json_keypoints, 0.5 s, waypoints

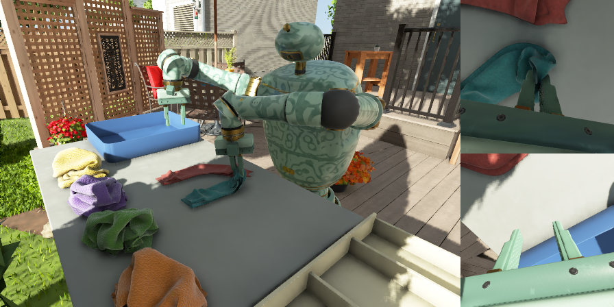R 533 -259 949, 0 0 -100, 94 -34 0, 46. L 493 61 852, -10 10 -99, -66 74 14, 8. Base. Camera 975 620 1232, -58 -72 -39, -78 62 1
{"right": {"points": [532.7, -258.6, 1069.1, 501.7, -247.9, 949.1, 563.7, -269.9, 949.2]}, "left": {"points": [504.3, 49.5, 970.6, 483.3, 71.8, 853.7, 502.1, 50.8, 849.8]}, "base": [0.0, 0.0, 0.000]}

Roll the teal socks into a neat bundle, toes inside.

{"right": {"points": [532.5, -258.6, 1069.3, 501.5, -247.8, 949.2, 563.5, -269.9, 949.3]}, "left": {"points": [540.3, 35.7, 975.3, 503.8, 61.2, 863.2, 523.2, 47.3, 856.4]}, "base": [0.0, -0.1, 0.000]}
